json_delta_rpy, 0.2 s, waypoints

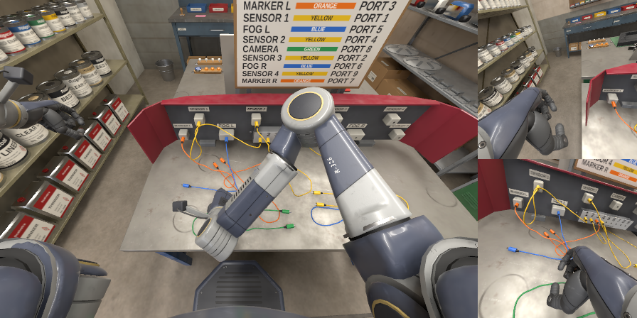R 330 88 883, 14 35 -93, 93 -37 0, 15, tips 17 26 106, 17 69 108, 6 44 74, -10 40 66, -21 39 60. L 473 447 1104, 19 -33 -93, -87 -50 0, 15, tips 18 -26 106, 17 -69 107, 6 -44 74, -10 -41 66, -22 -40 59. Base. Head 0 52. Camera 108 2 1435, 61 0 -79, 0 -100 0

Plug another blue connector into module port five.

{"right": {"position": {"x": 0.0, "y": -0.4, "z": 4.6}, "thumb": {"thumb_x": -0.2, "thumb_y": -0.6, "thumb_z": 0.0}, "index": {"index_x": -0.3, "index_y": 0.0, "index_z": 0.1}, "middle": {"middle_x": -0.1, "middle_y": -0.6, "middle_z": -0.1}, "ring": {"ring_x": 0.1, "ring_y": 0.1, "ring_z": -0.7}, "little": {"little_x": 0.3, "little_y": 0.0, "little_z": 0.1}}, "left": {"position": {"x": 0.2, "y": 0.0, "z": -0.1}, "thumb": {"thumb_x": -0.1, "thumb_y": 0.0, "thumb_z": 0.0}, "index": {"index_x": -0.1, "index_y": -0.7, "index_z": 0.1}, "middle": {"middle_x": 0.0, "middle_y": 0.0, "middle_z": 0.1}, "ring": {"ring_x": -0.1, "ring_y": -0.1, "ring_z": -0.6}, "little": {"little_x": 0.4, "little_y": 0.0, "little_z": -0.2}}, "base": {"forward": -0.1, "left": 0.0, "turn_left": 0.0}, "head": {"pan": -0.2, "tilt": 0.0}}
